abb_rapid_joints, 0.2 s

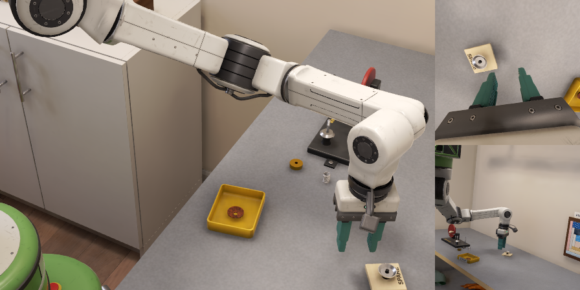R joints 136 -58 -110 76 -55 -100 -137, 871 37 69, -1 0 -100, -92 -39 1, 42. Torso joints 465. Base. Camera 945 -782 914, -29 72 -63, 92 38 1
MoveAbsJ [135.7,-58.3,-109.8,76.4,-54.6,-99.5,-136.8], vmax, fine, tool0;
g_MoveTo 42.0;
Set_torso [465.4];
Set_base [0.0,0.0,0.0];

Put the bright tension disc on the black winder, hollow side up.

MoveAbsJ [143.0,-61.2,-112.4,63.8,-54.5,-95.1,-132.6], vmax, fine, tool0;
